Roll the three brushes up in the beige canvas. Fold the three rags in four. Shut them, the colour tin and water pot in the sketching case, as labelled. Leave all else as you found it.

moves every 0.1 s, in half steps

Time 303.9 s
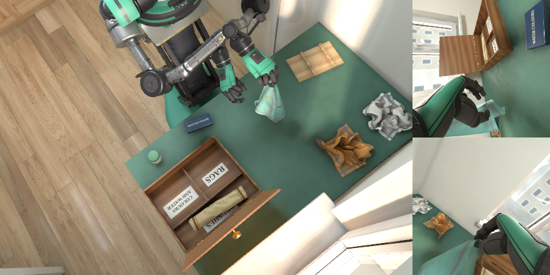C569 R521761389523594474561465429000t516540625i524551625m508549626r490543556l478542551e422764398 L495804402567571478531500595031t515476624i524430625m506430625r490460566l479461560e514797502

hold
hold
hold
hold
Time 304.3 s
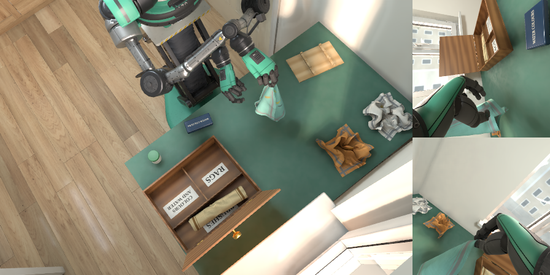C569 R521761389523594474561465429000t516540625i524551625m508549626r490543556l478542551e422764398 L495804402567571478531500595031t515476624i524430625m506430625r490460566l479461560e514797502

hold
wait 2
R500510500 L498504504
R501520502 L495508507
R500528503 L494512508
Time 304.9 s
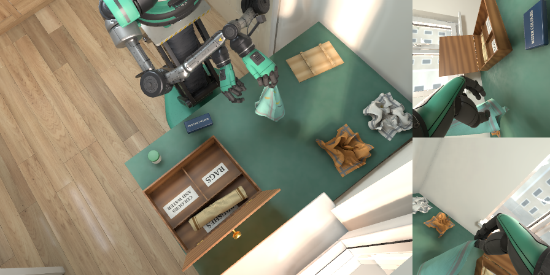C569 R521762389523594474562466429000t516540625i524551625m508549626r490543556l478542551e422765398 L494805403567571478531500595031t515476624i524430625m506430625r490460566l479461560e514797502

R500526503 L494512508
R500526503 L494512508
R503526503 L494510508499500498500
R501526502 L495510507
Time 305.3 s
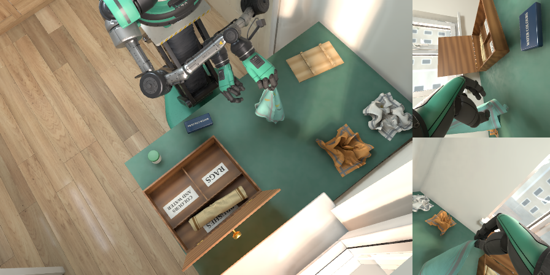C569 R521768389523594474561466429000t516540625i524551625m508549626r490543556l478542551e420768399 L493808404567571478531500595031t515476624i524430625m506430625r490460566l479461560e514798504

R500524503 L494512508
R498520510 L494514508500498500500
R496512517 L494514508500496500500
R495506519 L492514506500494500500
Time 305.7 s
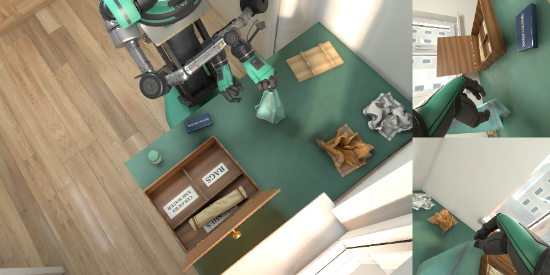C569 R521772391523594474562465429000t516540625i524551625m508549626r490543556l478542551e419771400 L492810406568571478530500595031t515476624i524430625m506430625r490460566l479461560e513799506

R495506522 L492514506500494500500
R495508522 L491516508500494500500
R495508522 L492514509500494500500
R495508519 L494514508
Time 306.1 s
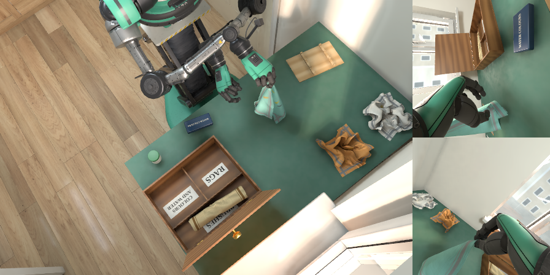C569 R520774396523594474562465429000t516540625i524551625m508549626r490543556l478542551e419772401 L490814408568571482525500597031t515476624i524430625m506430625r490460566l479461560e511801506

R495506519 L494514508500494500500
R495506519e500500500 L494516508500494500500
R494508521 L491514508500494500500
R495508519 L492514506500494500500
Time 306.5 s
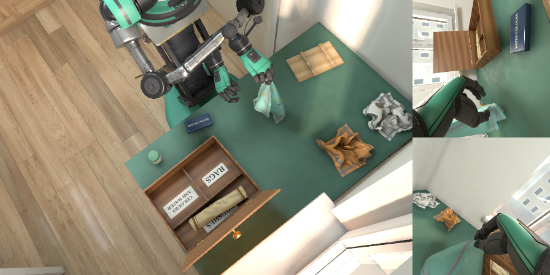C569 R519776400523594474561465429000t516540626i524551625m508549626r490543556l478542551e419773401 L489817409569571484522501598031t515476624i524430625m506430625r490460566l479461560e509802507

R495506519 L492514506500494500500
R497506521 L494516508500496500500
R495508522 L494516508500496500500
R494508521 L492516509500494500500
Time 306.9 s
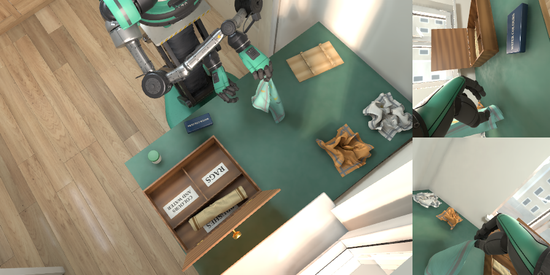C569 R518777403523594474562465429000t516540626i524551625m508549626r490543556l478542551e419774402 L488820411569571486519501598031t515476624i524430625m506430625r490460566l479461560e507803508

R494506518 L492512506500494500500
R496504511 L495508504
hold
L500500500
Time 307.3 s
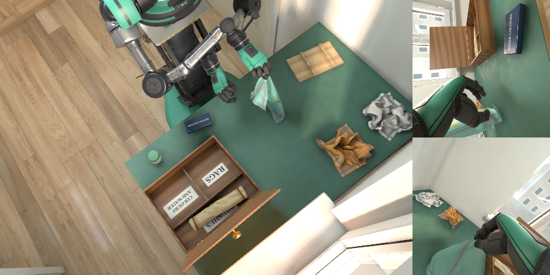C569 R517778406523594474561465429000t516540626i524551625m508549626r490543556l478542551e419775403 L486822412570571489516501599031t515476624i524430625m506430625r490460566l479461560e506803509

hold
hold
hold
hold
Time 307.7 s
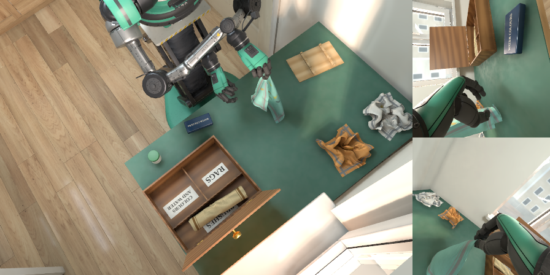C569 R517778406523594474562465429000t516540626i524551625m508549626r490543556l478542551e419775403 L487822412570571489516501599031t515476624i524430625m506430625r490460566l479461560e506803508

hold
hold
hold
hold
